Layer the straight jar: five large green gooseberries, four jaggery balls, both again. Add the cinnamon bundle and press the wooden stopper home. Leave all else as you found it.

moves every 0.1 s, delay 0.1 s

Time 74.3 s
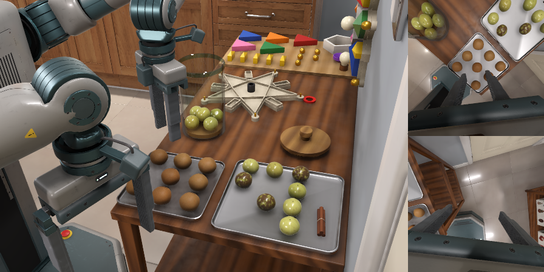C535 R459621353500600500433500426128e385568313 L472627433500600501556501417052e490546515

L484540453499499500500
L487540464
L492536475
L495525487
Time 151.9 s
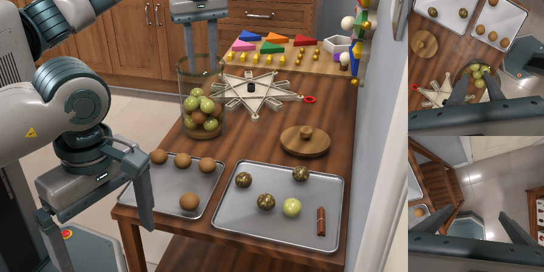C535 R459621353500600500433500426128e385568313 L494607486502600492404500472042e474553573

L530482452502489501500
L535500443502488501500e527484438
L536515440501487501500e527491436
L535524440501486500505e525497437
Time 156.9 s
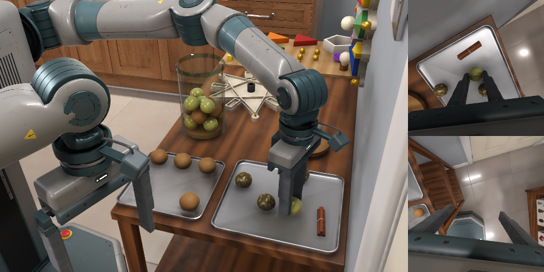C535 R459621352500600500433500426128e385568313 L537651408500600500439500421037e490573480

L489443520500486499500e500462525
L481445533500481499500
L475452545500478499500
L470460553500477499500
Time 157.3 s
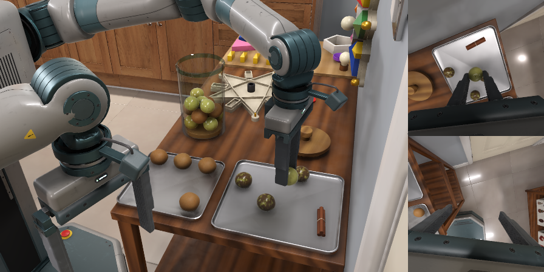C535 R459621352500600500433500426128e385568313 L532634417502600501454501411037e491559492

L468463556500477500500e498466563
L468464557501477500500e494469561
L467464557501477500500e490469558
L467465557501477500500
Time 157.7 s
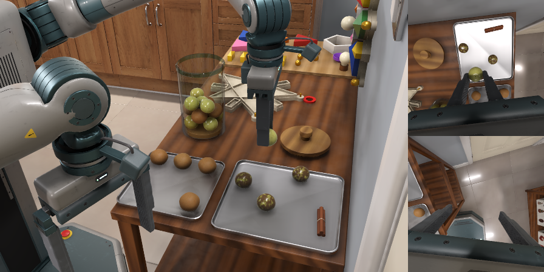C535 R459621353500600500433500426128e385568313 L523622435503600501478502402037e490548514

L467465557500477499500
L468465557500476499500
L468465557500476499500e480479555
L468467558500476500500e478481554
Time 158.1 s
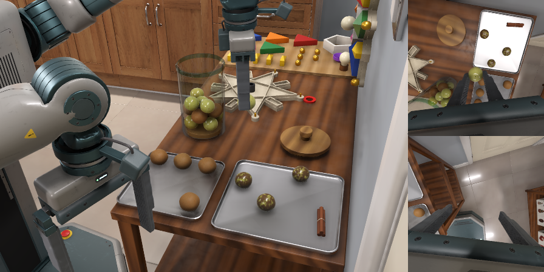C535 R459621353500600500433500426128e385568313 L513611453504600501504501400037e485540533

L468469559501477500500
L469474562500477500500
L471479564500477499500
L473486566500477499500
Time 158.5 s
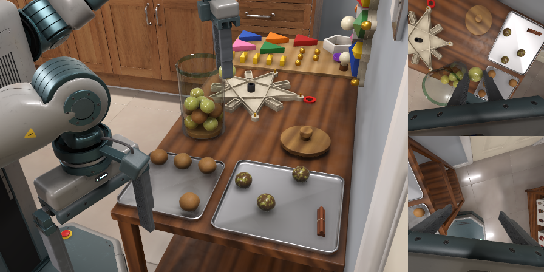C535 R459621353500600500433500426128e385568313 L504602472505600502529501404037e477536553

L476492566501478499500e473509557
L479497560501480499500e475512550
L484499550500483499500e478512541
L489500532500489500500e486509526
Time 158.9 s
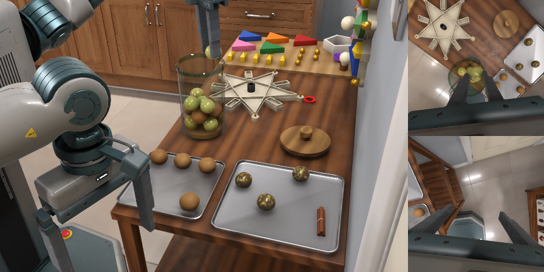C535 R459621353500600500433500426128e385568313 L497600492506600503550500414037e469539571

L494499517e494505512
hold
hold
hold
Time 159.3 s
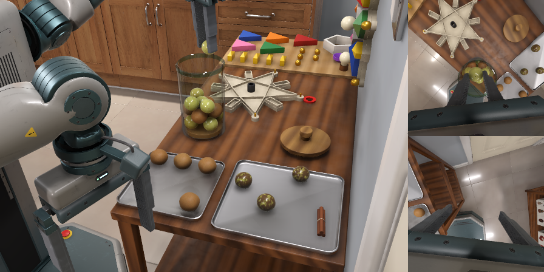C535 R459621353500600500433500426128e385568313 L496600496506600504555500416037e467541575

hold
hold
hold
L499500499
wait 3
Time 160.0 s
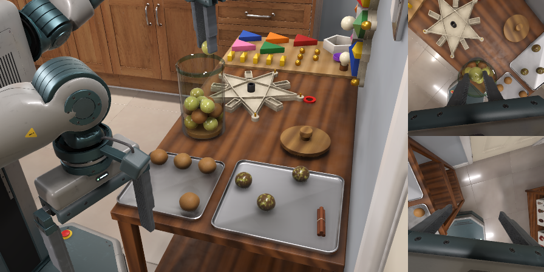C535 R459621353500600500433500426128e385568313 L496601496505600504555500416037e467541574

L500512501500501499500
L502526501
L502543502500503499500
L502552502500504500500
L501555501e510522501
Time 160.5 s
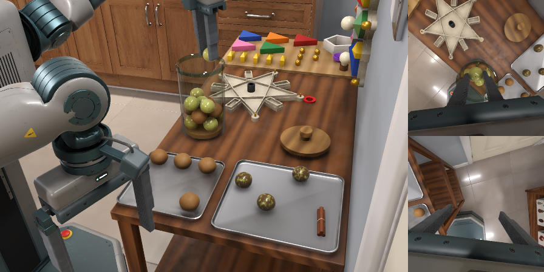C535 R459621353500600500433500426128e385568313 L497610496506600504553500415037e469546576

L501554501500502500500e509520500
L500546501e508516499
L499537501
L499523500
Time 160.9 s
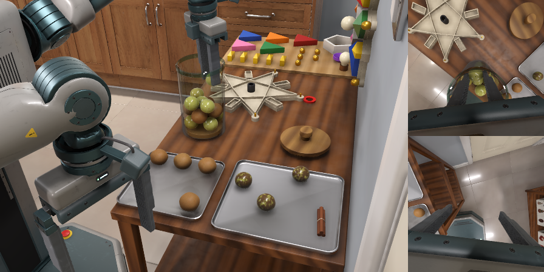C535 R459621353500600500433500426128e385568313 L498627497506600504551500414037e471552576

L499513500500501500506
hold
hold
hold
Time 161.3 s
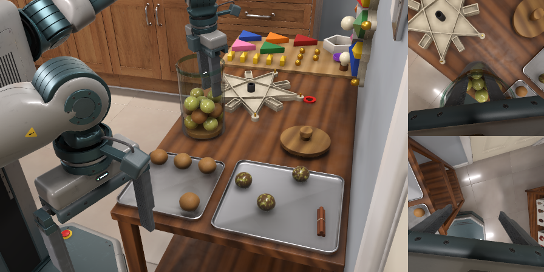C535 R459621353500600500433500426128e385568313 L498632497506600504550500414043e472553576

hold
L498485500
L498470499
L497455498
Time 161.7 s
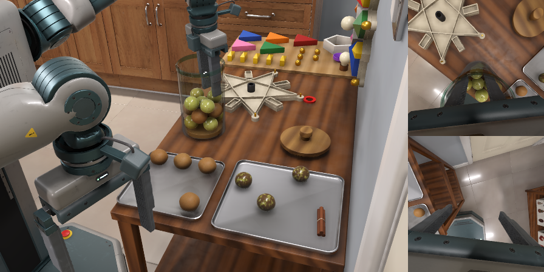C535 R459621353500600500433500426128e385568313 L498628497506600504550500413043e471552576

L496447498e493479497
L496443498e492476496
L494443496e492474493
L484450484e496471485
